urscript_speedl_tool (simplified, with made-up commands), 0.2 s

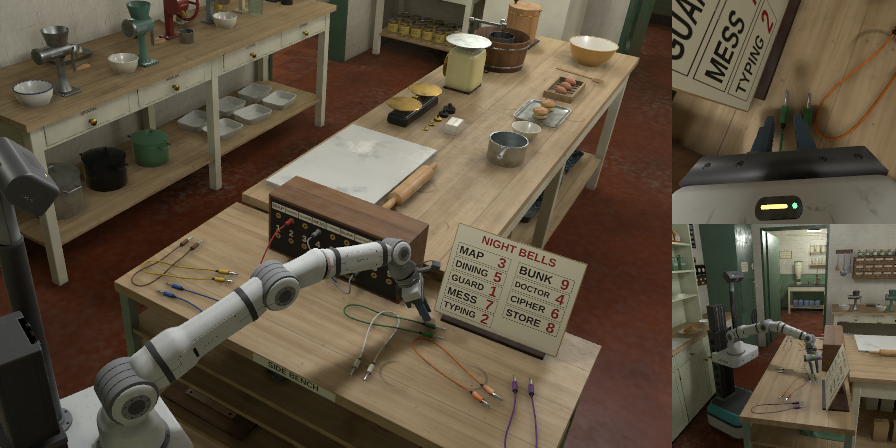R 324 1246 1507, 49 87 -5, -11 0 -99, 27. Base. Camera 1297, 3 54 84, 100 -6 0

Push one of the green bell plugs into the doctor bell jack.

speedl(in_tool([-0.009, -0.002, 0.082, 0.00, 0.00, 0.00]), a=5)
rq_move(186)
set_base([0.000, 0.000, 0.00])
